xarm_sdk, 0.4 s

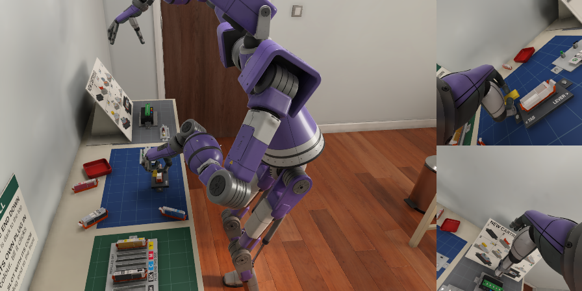R 480 -369 428, 0 0 -100, 100 0 0, 96, tips 15 -12 123, 21 106 124, 4 106 125, -13 107 122. L 399 34 61, 19 5 -98, -98 9 -19, 4, tips 18 -33 107, 18 -59 108, 7 -44 67, -10 -41 59. Base. Camera 360 1001 773, -16 -84 -52, -98 17 4
right.set_servo_cartesian([479.5, -368.7, 428.4, 179.9, 0.0, 90.0])
right.set_gripper_position(850)
right.move_thumb(14.9, -12.0, 123.1)
right.move_index(21.1, 105.6, 124.2)
right.move_middle(3.9, 106.3, 125.3)
right.move_ring(-12.6, 106.7, 121.6)
left.set_servo_cartesian([398.6, 33.7, 61.3, -169.1, 3.8, -94.8])
left.set_gripper_position(37)
left.move_thumb(18.1, -32.6, 106.5)
left.move_index(18.1, -59.1, 108.2)
left.move_middle(6.5, -44.5, 66.5)
left.move_ring(-9.8, -41.5, 58.7)
base.move(0.0, 0.0, 0.0)

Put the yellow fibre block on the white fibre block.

right.set_servo_cartesian([479.5, -368.8, 428.4, 179.9, 0.0, 90.0])
left.set_servo_cartesian([386.0, 3.4, 52.9, -165.7, 5.1, -90.0])
left.set_gripper_position(4)
left.move_thumb(18.2, -35.5, 104.5)
left.move_index(18.7, -54.8, 106.2)
left.move_ring(-9.7, -41.0, 59.4)
base.move(0.0, 0.1, 0.0)
